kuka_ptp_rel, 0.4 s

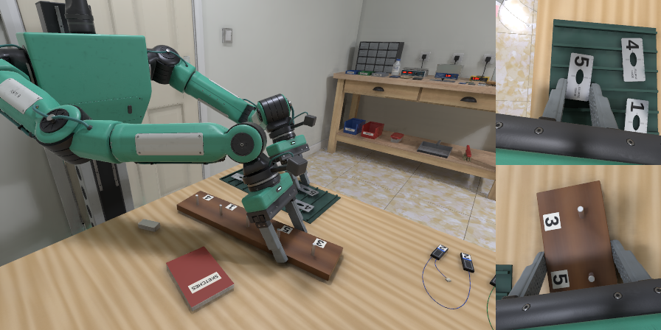R joints 74 -11 -59 34 -141 67 27, 854 86 15, 50 12 -86, 23 -97 0, 80. L joints 49 38 -41 96 40 -84 33, 728 281 21, 54 -1 -84, -3 -100 -1, 29. Torso joints 515. Camera 1091 -252 362, -66 62 -42, 68 74 2

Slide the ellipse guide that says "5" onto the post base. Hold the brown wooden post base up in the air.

R: PTP_REL {A1 0.42, A2 0.43, A3 0.08, A4 1.16, A5 0.17, A6 1.03, A7 0.32}
R: GRIP(69.4)
L: PTP_REL {A1 0.56, A2 0.06, A3 0.24, A4 0.49, A5 0.34, A6 -0.91, A7 0.07}
L: GRIP(19.2)
